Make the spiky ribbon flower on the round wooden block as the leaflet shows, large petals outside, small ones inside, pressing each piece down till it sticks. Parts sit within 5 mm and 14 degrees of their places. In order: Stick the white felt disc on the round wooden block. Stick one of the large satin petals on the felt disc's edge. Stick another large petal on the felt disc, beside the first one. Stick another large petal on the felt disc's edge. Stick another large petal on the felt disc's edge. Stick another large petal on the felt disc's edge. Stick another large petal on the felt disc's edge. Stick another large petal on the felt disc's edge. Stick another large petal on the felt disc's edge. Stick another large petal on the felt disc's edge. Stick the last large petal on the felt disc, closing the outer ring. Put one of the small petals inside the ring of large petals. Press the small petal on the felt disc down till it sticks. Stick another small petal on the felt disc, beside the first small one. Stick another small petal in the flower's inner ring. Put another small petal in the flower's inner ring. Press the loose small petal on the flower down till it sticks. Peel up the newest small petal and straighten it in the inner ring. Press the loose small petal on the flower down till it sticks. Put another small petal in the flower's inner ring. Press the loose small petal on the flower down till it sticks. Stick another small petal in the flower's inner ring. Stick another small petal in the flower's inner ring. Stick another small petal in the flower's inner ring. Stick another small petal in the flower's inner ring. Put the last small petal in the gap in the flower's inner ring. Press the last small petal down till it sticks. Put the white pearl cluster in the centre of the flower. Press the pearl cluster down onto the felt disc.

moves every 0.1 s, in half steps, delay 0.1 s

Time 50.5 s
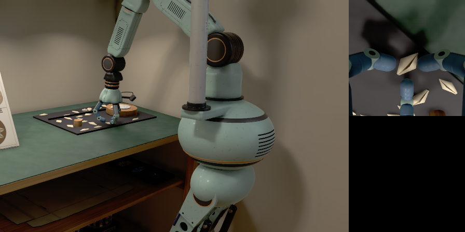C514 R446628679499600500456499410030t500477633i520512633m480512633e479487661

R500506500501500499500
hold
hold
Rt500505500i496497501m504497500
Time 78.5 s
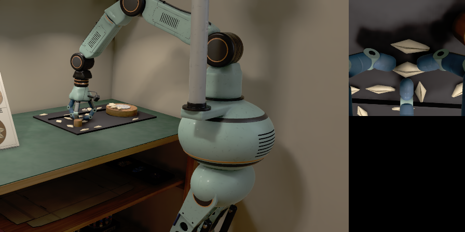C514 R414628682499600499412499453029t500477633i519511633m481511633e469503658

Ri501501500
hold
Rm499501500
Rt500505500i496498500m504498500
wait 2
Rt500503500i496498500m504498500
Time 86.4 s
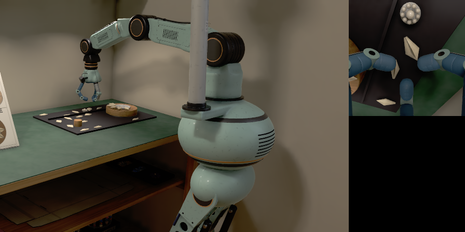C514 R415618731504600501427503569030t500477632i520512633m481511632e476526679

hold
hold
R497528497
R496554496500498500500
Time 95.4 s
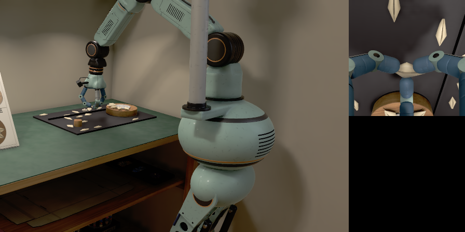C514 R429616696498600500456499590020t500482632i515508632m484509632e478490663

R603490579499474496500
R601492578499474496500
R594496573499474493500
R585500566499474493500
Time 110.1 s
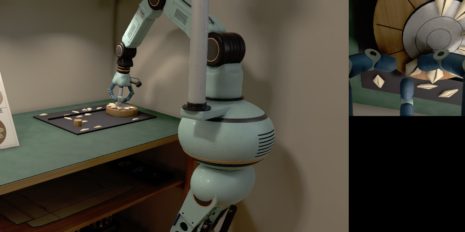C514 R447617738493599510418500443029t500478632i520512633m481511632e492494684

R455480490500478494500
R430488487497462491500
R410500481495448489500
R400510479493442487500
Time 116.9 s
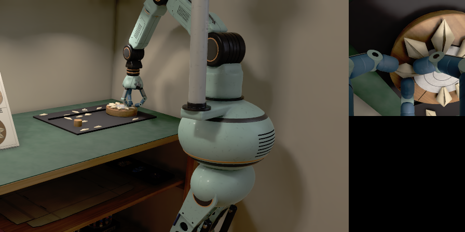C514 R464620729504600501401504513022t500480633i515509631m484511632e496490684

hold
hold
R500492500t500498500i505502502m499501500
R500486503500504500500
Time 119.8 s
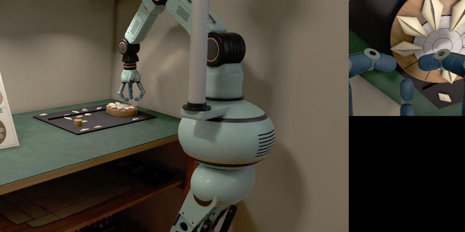C514 R461612735510599503410508542030t500477633i520512633m480511632e494492684

R458498548508576509500
R456506550507582510500
R455512548505582511500
R456516547504582510500
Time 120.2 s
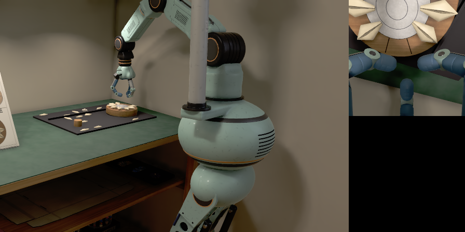C514 R451612745506600503447501585030t500477633i520512633m480511632e492502688

R456520547504582510500
R461522546504582510500
R462524544504582510500
R467526537503576511500
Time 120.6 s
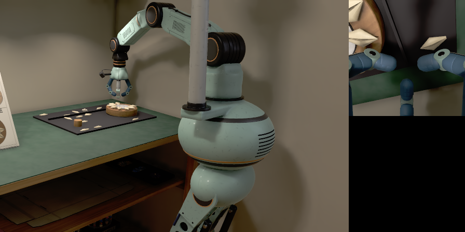C514 R443616754503600503499497600030t500477633i520512633m480511632e490515691

R474526528501566510500
R484520518501550507500
R490516510501534504500
R496508504500518503500
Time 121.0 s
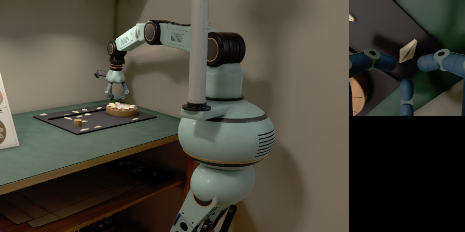C514 R437621760498600504550498587030t500477633i520512633m480511632e490533693

hold
hold
hold
R499514499500502500500
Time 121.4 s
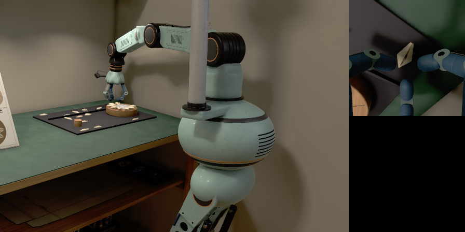C514 R437622761498600504554498584030t500477633i520512633m480511632e490533693

R496526496500506500500
R497528497
R499524499
R499518501
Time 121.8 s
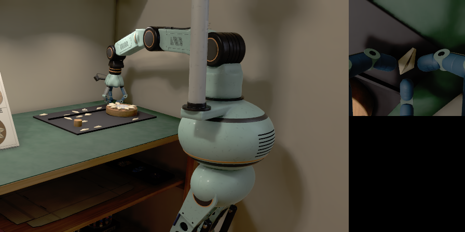C514 R436626760498600504557498582030t500477633i520512633m480511632e489537693

R500514500
hold
hold
Rt500499500
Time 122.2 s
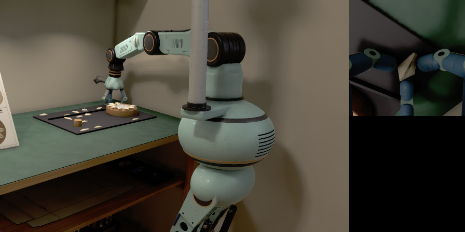C514 R436629760498600504557498582029t500477632i520512633m481511632e490540693

hold
R500504500m499500501
hold
Rt500504501i496497500m503498501
hold
Rt500504501i496497500m504498501
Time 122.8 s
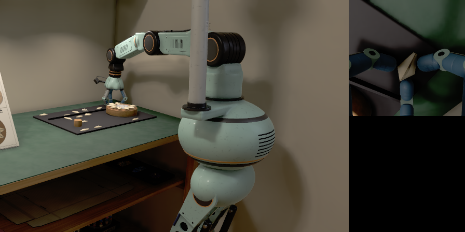C514 R436629760498600504557498582027t500479632i518510633m481511632e490541693

Rt500504500i495498500m504498500
Rt500504500i496498500m504497500
Rt500501500i499500500m500499500
Rt500500499i498498498m502498499
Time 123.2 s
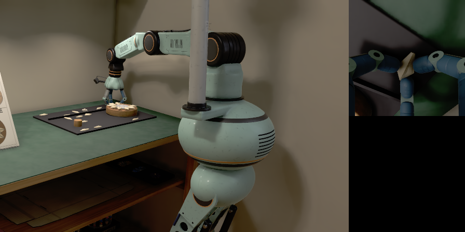C514 R436628760498600504556498583019t500482633i514508633m484509633e490540693

Rt500501498i497498497m503498497
R500506500m503498498
hold
hold
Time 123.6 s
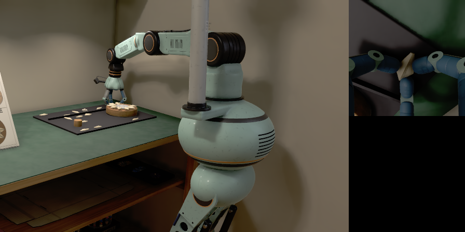C514 R436629760498600504556498582019t500481632i514508632m485509632e490541693

R500494500
R500484500
R500472497
R504466493500494500500
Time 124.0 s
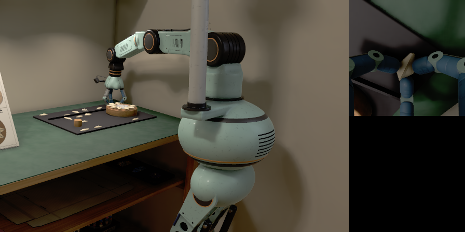C514 R436627760498600504556498583019t500481632i514508632m485509632e489539693

R510460485501472499500
R516460479503446497500
R522462471502428496500
R526468464502418493500
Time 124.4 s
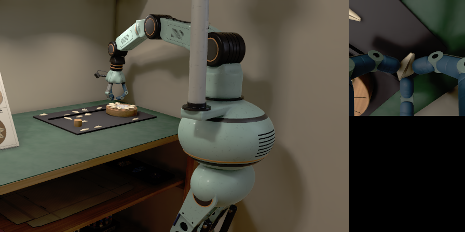C514 R438619757498600505538497593019t500481632i514508632m485509632e490522692

R526476464502412493500i498497499
R525482462500410494500
R526486464500410494500
R526490464502410493500
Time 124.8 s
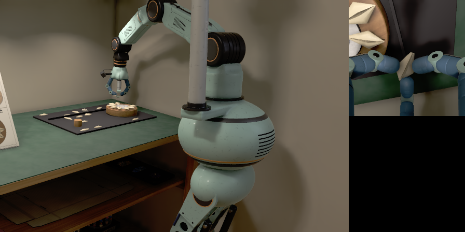C514 R444614749498600505474495596019t500481632i514508632m485509632e491506689

R525496465502412493500
R522500468500412494500
R521502472500416494500
R518506478500424494500
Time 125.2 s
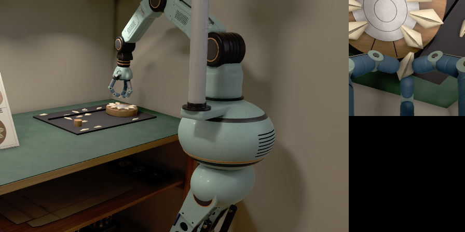C514 R449613742499600505419496559019t500481632i514507632m485509632e493496686

R509510486499444496500
R504510493499462496500
R501506499500480497500
hold
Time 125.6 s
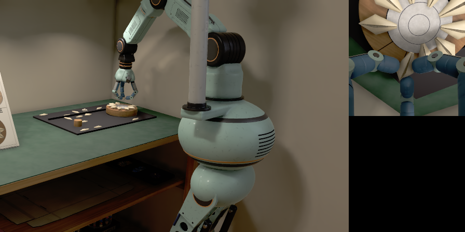C514 R452614738500600504402499518019t500481632i514507632m485509632e493495685

hold
R500510500500506500500t500503499i497497497m502497498
R499520501500512500500
R497522500i497497498
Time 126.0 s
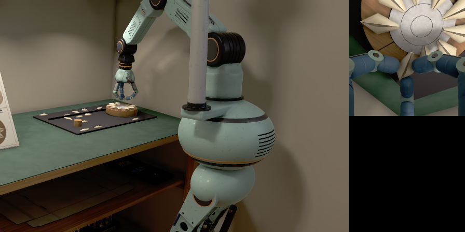C514 R452616738500600504402500518019t500481632i514507632m485509632e493496685

R499518499
R500512500
R500508500t500502499i498498498m502498499
R500504500t500501500i499499500m501499500
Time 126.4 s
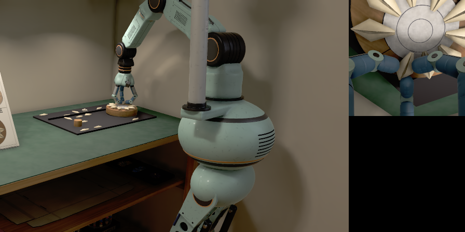C514 R452619738501600504402500520019t500481632i514507632m485509632e492498686

Rt500499500i501501500m499501500
Rt500498500i502501500m498501500
hold
hold
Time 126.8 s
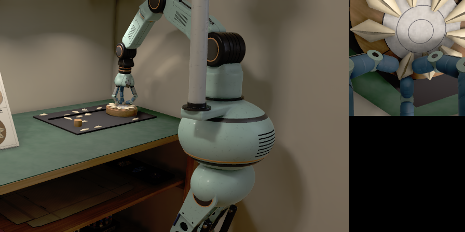C514 R452620738500600504402500520020t500480632i514507632m484509632e492498686

Ri502501501
hold
Ri502502501
hold
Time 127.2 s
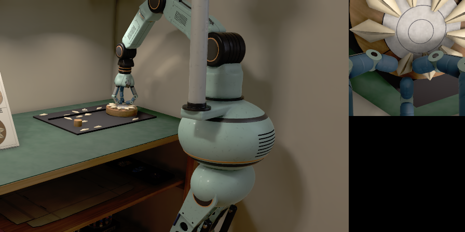C514 R452620738500600504402500520022t500479632i515508631m483510632e492498686

Ri503502502
R500500500t500499500i504503502m499501500
R501492501i505503502
R503486500501498501500
R513488499508482500500m499500500
R523496498516468496500i500501500m499500500
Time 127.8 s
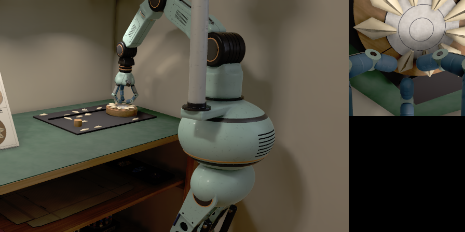C514 R453618738500600507401499515027t500478632i520511633m482510632e493495685

R516502496511476497500
R504506499504490499500m499501500
R501508501
R500508500
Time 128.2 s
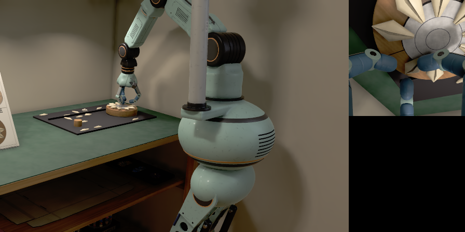C514 R455619738500599512400500503028t500478632i519511633m481511632e493494684

R500504500
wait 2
R500504500
hold
R500504500
Ri501500501
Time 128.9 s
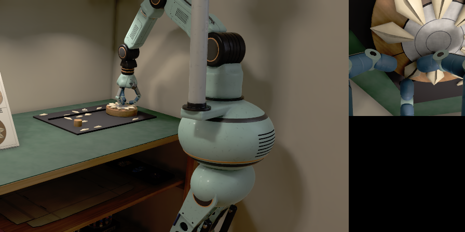C514 R455619738500599512400500503028t500478632i518511632m481511632e493494684

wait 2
R500492503i502500502
R500482500t500494500i508504502m495503500
R494476494500502500500t500490501i510505501m491505501
R485478484500504500500i507504499m492504500
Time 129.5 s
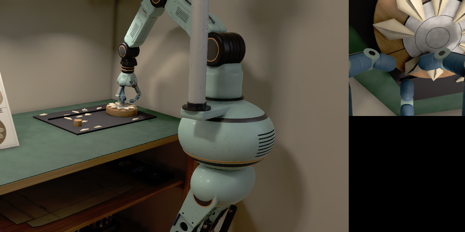C514 R455616738500599512400500504039t500473632i524514633m477513632e494492683

R464480468497514500500t500495500
R445484451494526503500
R431494436493534504500
R421502426493538504500
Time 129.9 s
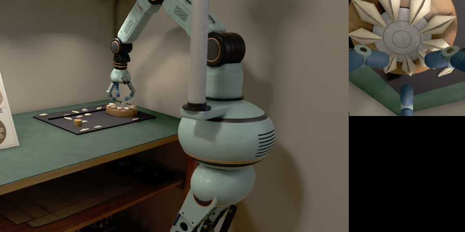C514 R444613728500600509402498521048t500468632i528516632m472516632e489491678

R416512420491542505500
R416516423490544504500
R425520430491540503500
R435522440491536503500
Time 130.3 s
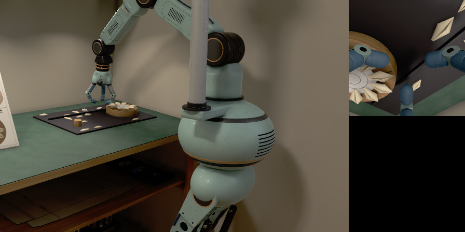C514 R428615713501600504412499548048t500468632i528516632m472516632e481494672

R459522459494530503500
R476520478496522501500
R490512490
R497504497499502501500
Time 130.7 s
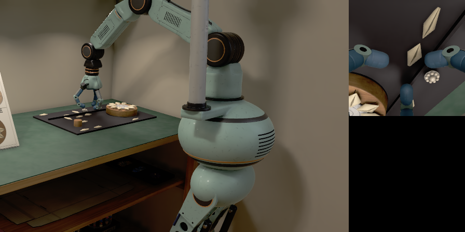C514 R420620705500600500424500565048t500468632i528516632m472516632e475501669

hold
hold
R503518500
R503536500500498500500
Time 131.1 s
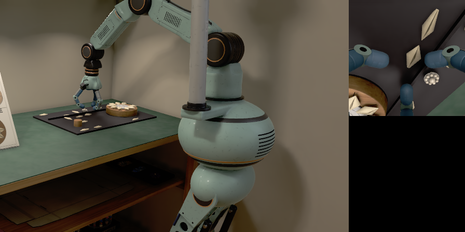C514 R420621705500600500424500564048t500468632i528516632m472516632e475502669

R500538500
R500526500
R501518499
R500512500t500500501
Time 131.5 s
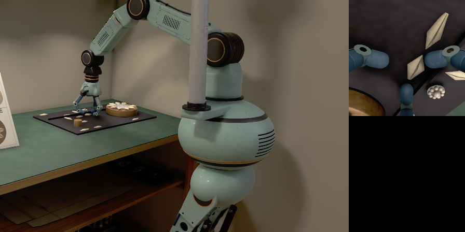C514 R420628705500600500423500564048t500468632i528516632m472516632e474506670

Rt500502500i497499499m503498499
R499502501t500504500i496498500m504498500
Rt500501500i498499500m502499500
R497500500t500503498i496498498m504498498
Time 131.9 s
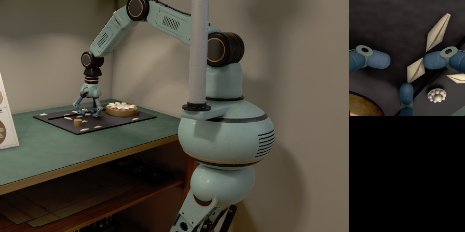C514 R420628705500600500423500564042t500470633i525514632m475514632e474507670

R496500501t500506498i492496497m508496497
Rt500505498i495497498m506497498
R499500501t500504499i495497499m505497499
Rt500502502i499499503m501499503
